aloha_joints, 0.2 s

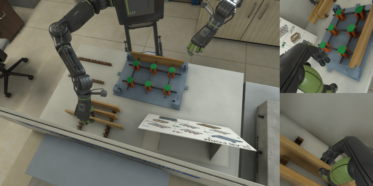R joints 95 41 -106 68 66 -57 61, 665 -329 76, 0 0 -100, 92 -38 0, 7, tips 15 35 124, 23 57 125, 6 57 125, -10 40 59, -21 40 53. L joints 66 72 -45 116 104 -77 -19, 405 255 192, 1 0 -100, -49 87 0, 49, tips 15 -15 124, 24 -79 125, 6 -78 125, -10 -40 66, -22 -40 60. Torso joints 349. Base. Camera 976 -29 916, -45 -4 -89, 10 99 -9
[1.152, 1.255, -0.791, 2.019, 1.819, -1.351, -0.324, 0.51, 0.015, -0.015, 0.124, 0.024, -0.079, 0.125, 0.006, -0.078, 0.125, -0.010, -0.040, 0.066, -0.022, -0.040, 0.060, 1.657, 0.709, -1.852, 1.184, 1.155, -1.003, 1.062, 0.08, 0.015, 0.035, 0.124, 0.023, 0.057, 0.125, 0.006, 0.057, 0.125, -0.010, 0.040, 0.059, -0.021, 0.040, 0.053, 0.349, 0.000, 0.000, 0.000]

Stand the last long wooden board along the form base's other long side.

[1.152, 1.255, -0.791, 2.019, 1.820, -1.351, -0.324, 0.51, 0.015, -0.014, 0.124, 0.024, -0.079, 0.125, 0.006, -0.079, 0.125, -0.010, -0.041, 0.066, -0.022, -0.040, 0.059, 1.666, 0.711, -1.847, 1.186, 1.161, -1.013, 1.055, 0.00, 0.016, 0.047, 0.120, 0.022, 0.051, 0.123, 0.005, 0.050, 0.122, -0.010, 0.041, 0.057, -0.021, 0.041, 0.053, 0.349, 0.000, 0.000, 0.000]
